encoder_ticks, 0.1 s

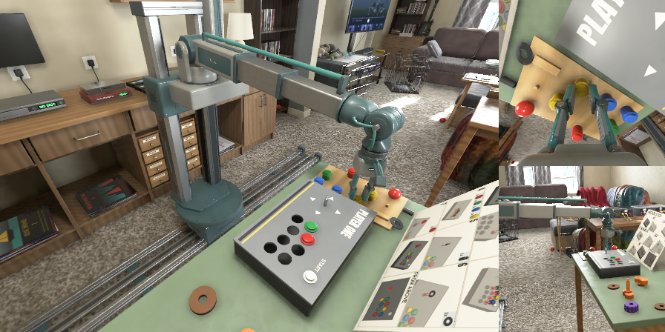R joints 5 86 182 182 0 -86 49, 869 -66 46, 0 0 -100, -81 -59 0, 24. Torso joints 648. Base. Camera 1004 -672 513, -57 60 -57, 72 69 1
2101,3021,182,182,2048,1075,2606,24,648,0,0,2048

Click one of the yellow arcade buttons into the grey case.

2101,3039,181,181,2048,1057,2606,12,648,0,0,2048
